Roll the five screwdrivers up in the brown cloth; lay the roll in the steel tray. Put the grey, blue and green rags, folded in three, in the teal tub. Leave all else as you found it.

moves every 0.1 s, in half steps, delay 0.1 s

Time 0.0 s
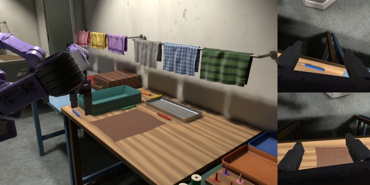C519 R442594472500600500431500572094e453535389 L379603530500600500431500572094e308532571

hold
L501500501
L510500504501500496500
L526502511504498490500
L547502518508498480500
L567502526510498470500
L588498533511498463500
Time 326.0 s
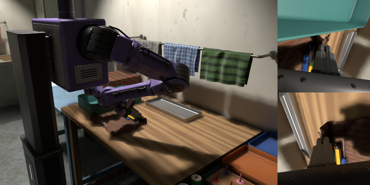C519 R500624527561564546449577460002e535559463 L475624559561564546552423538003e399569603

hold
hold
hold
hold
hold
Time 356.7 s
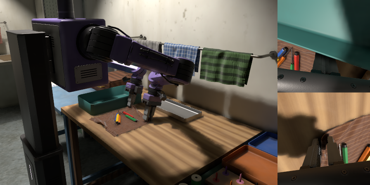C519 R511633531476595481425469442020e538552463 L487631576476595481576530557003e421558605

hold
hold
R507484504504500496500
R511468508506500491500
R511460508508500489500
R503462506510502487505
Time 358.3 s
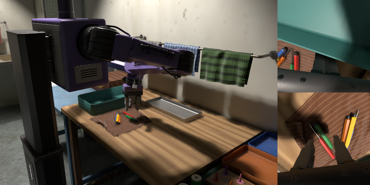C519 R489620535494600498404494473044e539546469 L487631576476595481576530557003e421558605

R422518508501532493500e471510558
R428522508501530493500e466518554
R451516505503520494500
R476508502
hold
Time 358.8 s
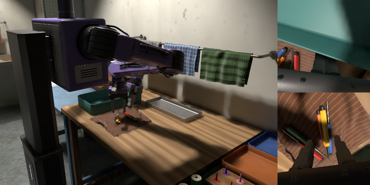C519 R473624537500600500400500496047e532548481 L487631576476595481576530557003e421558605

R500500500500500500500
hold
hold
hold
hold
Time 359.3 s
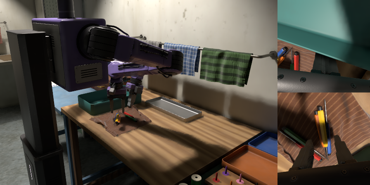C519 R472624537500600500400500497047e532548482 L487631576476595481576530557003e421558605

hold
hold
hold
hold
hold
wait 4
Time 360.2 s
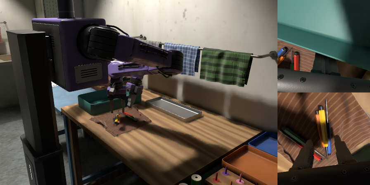C519 R472624537500600500400500497047e532548482 L487631576476595481576530557003e421558605

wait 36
R500512500
R500524500
R499534499
R500534500
R501536499e493524496
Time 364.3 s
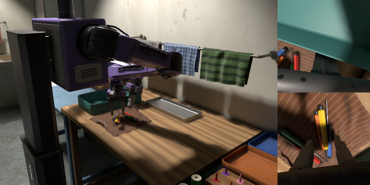C519 R472628537501600500400500497047e531549482 L487631576476595481576530557003e421558605

R500532500e493524496
R500522500
hold
R500502500
hold
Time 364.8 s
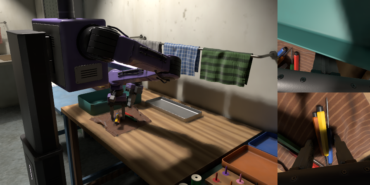C519 R472633537500600500400500497047e530553482 L487631576476595481576530557003e421558605

R501500499500500500497
hold
R500500500500500500497
hold
R500500500500500500497
R500500500500500500497
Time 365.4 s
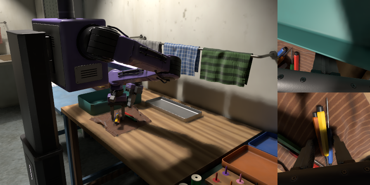C519 R472633537500600500400500497043e530553482 L487631576476595481576530557003e421558605

R500500500500500500497
hold
R500500500500500500497
hold
R500500500500500500497
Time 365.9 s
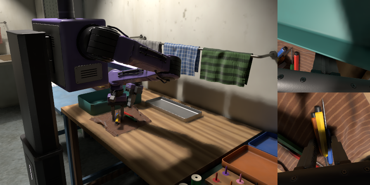C519 R472634537500600500400500497035e530553482 L487631576476595481576530557003e421558605

hold
R500500500500500500497
hold
R500500500500500500497
hold
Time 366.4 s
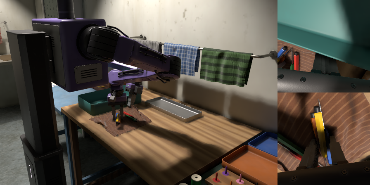C519 R472634537500600500400500497027e530553482 L487631576476595481576530557003e421558605

R501500499500500500497
hold
R501502499500500500497
R500502500500500500497
R500502500500500500497
R500502500500500500497
R500502500500500500497
R500502500500500500497
R500502500500500500497
R500502500500500500497
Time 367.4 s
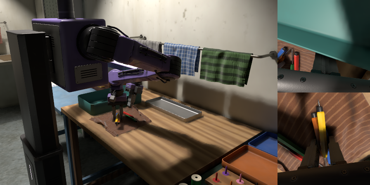C519 R472633537500600500400500497025e530553481 L487631576476595481576530557003e421558605

R500502500500500500497
R500502500500500500497
R500502500500500500497
R500502500500500500497
R500502500499502499497
R500502500499502499497
R500502500500500500497
R501502499500500500497
R501502499500500500497
R503502500500500500497
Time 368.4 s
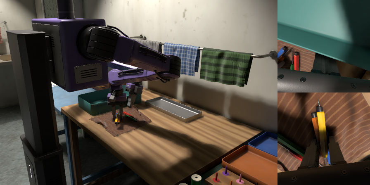C519 R472633537500600500400500497025e530553482 L487631576476595481576530557003e421558605

R501502501500500500497
R501502501500500500497
R500502500500500500497
R501502499500500500497
R501502499500500500497
R501502499500500500497
R500502500499500499497
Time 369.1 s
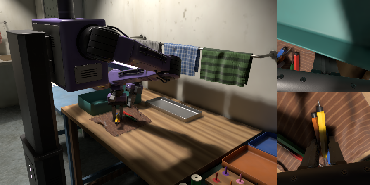C519 R472633537500600500400500497025e530553481 L487631576476595481576530557003e421558605

R500502500499500499497
R500502500500500500497
R503502500500500500497
R503502500500500500497
R500502500500500500497
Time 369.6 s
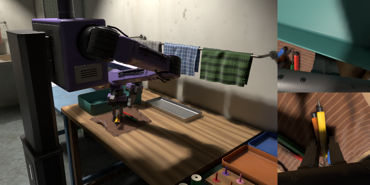C519 R472633537500600500400500497025e530553482 L487631576476595481576530557003e421558605

R500502500500500500497
R500502500500500500497
R500502500501500499497
R501502499501500499497
R501502499499500499497
R501502499499500499497
R500502500500500500497
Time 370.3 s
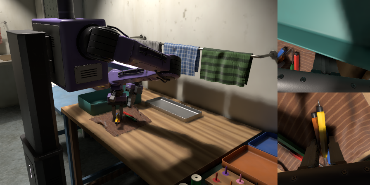C519 R472633537500600500400500497025e530553482 L487631576476595481576530557003e421558605

R500502500500500500497
R500502500500500500497
R500502500500500500497
R500502500500500500497
R501502499500500500497
R501502499500500500497
R501502499500500500497
R500502500500500500497
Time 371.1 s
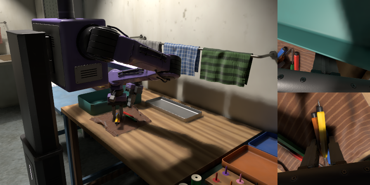C519 R472633537500600500400500497025e530553482 L487631576476595481576530557003e421558605

R500502500500500500497
R500502500500500500497
R500502500500500500497
R500502500500500500497
R500502500500500500497
R500502500499500499497
R500502500499500499497
R501502499500500500497
R501502499500500500497e500506494
R501502499500500500497
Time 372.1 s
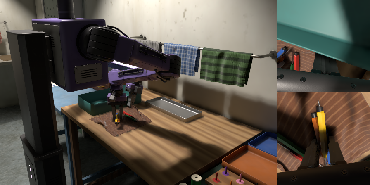C519 R472633537500600500400500497025e530553482 L487631576476595481576530557003e421558605

R500502500500500500497
R501502501500500500497
R501502501500500500497
R501502501500500500497
R500502500500500500497
R501502499500500500497
R501502499500500500497
R501502499500500500497
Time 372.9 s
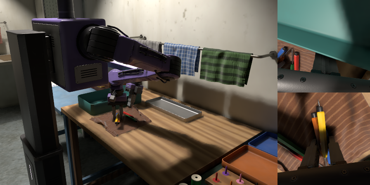C519 R472633537500600500400500497025e530553481 L487631576476595481576530557003e421558605

R500502500500500500497
R500502500499500499497
R501502501499500499497
R501502501500500500497
R500502500500500500497
R500502500501500499497
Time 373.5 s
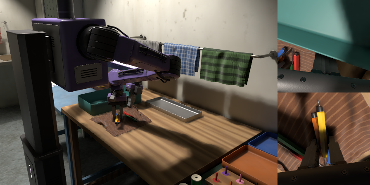C519 R472633537500600499400500497025e530553482 L487631576476595481576530557003e421558605

R500502500501500499497
R503502500500500500497
R501502499500500500497
R501502499500502500497
R500502500500500500497
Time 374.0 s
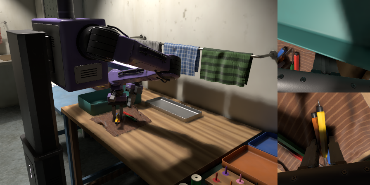C519 R472633537500600500400500497025e530553482 L487631576476595481576530557003e421558605

R500502500500500500497
R501502501500500500497
R501502501500500500497
R500502500500500500497
R500502500500500500497
R500498500500500500497
R501492499500500500497
R500484500500500500497e503494500
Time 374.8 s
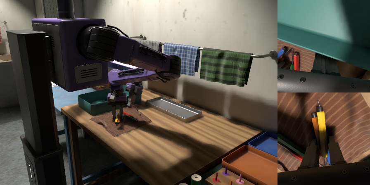C519 R472633537500600500400500497025e530552482 L487631576476595481576530557003e421558605

R500482500500500500497e501494501
R500484500500496500497e501498499
R503490500500488500497
R503494500500480500497
R506498500500474500497
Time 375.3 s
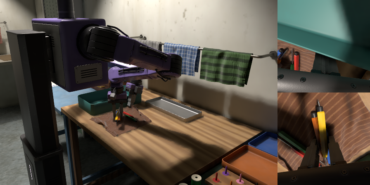C519 R473630537500600500400500494025e531552481 L487631576476595481576530557003e421558605

R507498499500474500497
R510498499500474500497
R510498499500474500497e503500494
R511498500500472500497e503500494
R508500500500474500497e503502494
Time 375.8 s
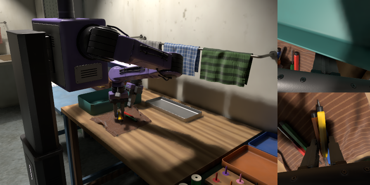C519 R474630537500600500403500475025e532551480 L487631576476595481576530557003e421558605

R510500499501474499497
R510500499501474499497
R510500499500474500497
R508502500500474500497e501504493
R508502500500474500497
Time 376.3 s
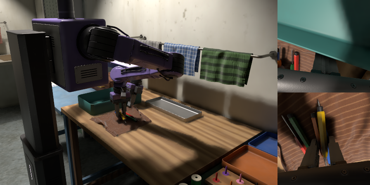C519 R477630537500600500412500453025e533550479 L487631576476595481576530557003e421558605

R507502499500474500497
R506504500500480500497
R503506500499486499497
R500508500499492499497
R500510500500496500497
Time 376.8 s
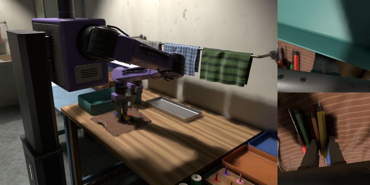C519 R478631537500600500420500440025e533551479 L487631576476595481576530557003e421558605

R500514500500500500497
R500514500500502500497
R499508499500500500497
R499502499500500500497
R500500500500500500497
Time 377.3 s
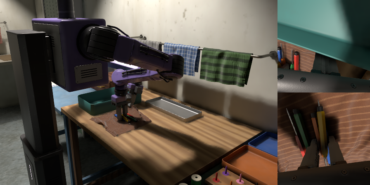C519 R478633537500600500421500439025e532552479 L487631576476595481576530557003e421558605

R500500500500500500497
R500500500500500500497
R500500500500500500497
R500500500500500500497
R500500500500500500497
R500500500500500500497
R500500500500500500497e500508494
R500500500500500500497e500508494
R500500500500500500497e500504497
R500500500501500499497
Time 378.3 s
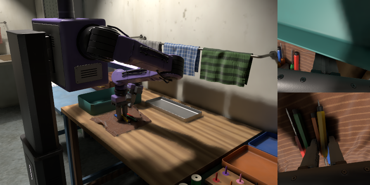C519 R478633537500600499421500439025e532553478 L487631576476595481576530557003e421558605

R500502500500500500497
R500500500500500500497
R501500501500500500497
R501500501500500500497
R500500500500500500497
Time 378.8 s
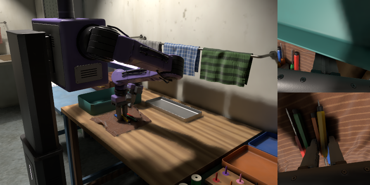C519 R478633537500600500421500439025e532552478 L487631576476595481576530557003e421558605

R500500500500500500497
R500500500500500500497
R500500500500500500497
R500500500500500500497
R500500500500500500497
R500500500500500500497
R500500500500500500497
R500500500500500500497
R500500500500500500497
R500500500500500500497
R500500500500500500497
R500500500500500500497
R500500500500500500497
R500500500500500500497
R500500500501500499497
R500500500501500499497
R500500500500500500507
hold
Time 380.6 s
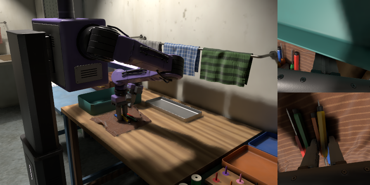C519 R478633537501600500421500439025e532552478 L487631576476595481576530557003e421558605

hold
hold
R500494500
R499482499
R500474500
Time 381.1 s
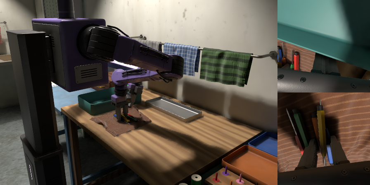C519 R478633537500600500421500439032e532552478 L487631576476595481576530557003e421558605

R500476500
R506482503500500500524
R510490507e503500494
R517494511500500500526
R521498515
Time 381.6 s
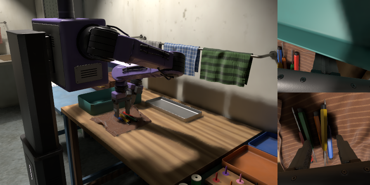C519 R479628537500600500421500439056e533549479 L487631576476595481576530557003e421558605

R518502515
R513510510
R504516504
R501520501
R500520500500500500503
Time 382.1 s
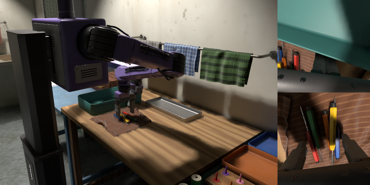C519 R482630540500600500421500439079e533550478 L487631576476595481576530557003e421558605

R500518500
R500514500
R500508500
hold
hold
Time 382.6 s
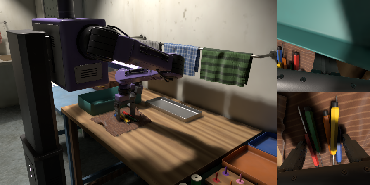C519 R482633540500600500421500439082e532551479 L487631576476595481576530557003e421558605

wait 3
R499500499500500500497
R497500497
R497500497500500500497
R497500497e499508496
R497500497500500500497
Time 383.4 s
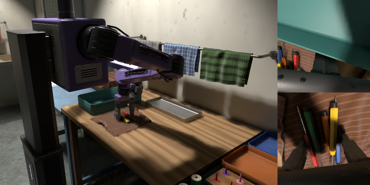C519 R482633540500600500421500439077e532552478 L487631576476595481576530557003e421558605

R496500496
R496500499500500500497
R496500499
R496500499500500500497
R496500496
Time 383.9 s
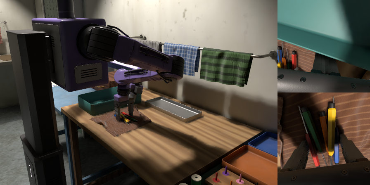C519 R481633539500600500421500439071e532553478 L487631576476595481576530557003e421558605

R496500496500500500497
hold
R499500499500500500497
hold
R499498499500500500497
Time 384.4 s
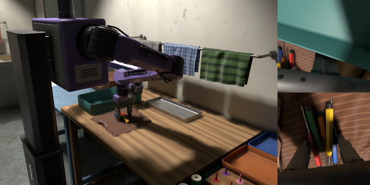C519 R480633538500600500421500439062e532553478 L487631576476595481576530557003e421558605

hold
R500500500500500500497
hold
hold
hold
